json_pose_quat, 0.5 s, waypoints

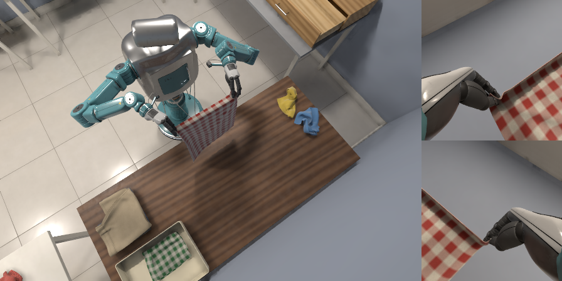R 542 -193 557, 75 23 -61, 60 13 79, 0, tips 10 49 121, 20 39 121, 4 52 128. L 539 120 556, 74 -29 -61, -60 12 -79, 0, tips 14 -41 124, 22 -49 125, 2 -49 125. Base. Camera 893 -249 1487, -24 16 -96, 56 83 0
{"right": {"position": [0.542, -0.193, 0.557], "rotation": [0.251, 0.553, 0.708, 0.360], "gripper": 0.000, "thumb": [0.010, 0.049, 0.121], "index": [0.020, 0.039, 0.121], "middle": [0.004, 0.052, 0.128]}, "left": {"position": [0.539, 0.120, 0.556], "rotation": [0.229, -0.542, 0.714, -0.379], "gripper": 0.000, "thumb": [0.014, -0.041, 0.124], "index": [0.022, -0.049, 0.125], "middle": [0.002, -0.049, 0.125]}, "base": [0.000, 0.000, 0.000]}

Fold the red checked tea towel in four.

{"right": {"thumb": [0.019, 0.070, 0.109], "index": [0.018, 0.027, 0.114], "middle": [0.005, 0.036, 0.119]}, "left": {"position": [0.539, 0.121, 0.556], "rotation": [0.230, -0.542, 0.714, -0.379], "thumb": [0.020, -0.074, 0.107], "index": [0.018, -0.027, 0.114], "middle": [0.005, -0.039, 0.119]}}
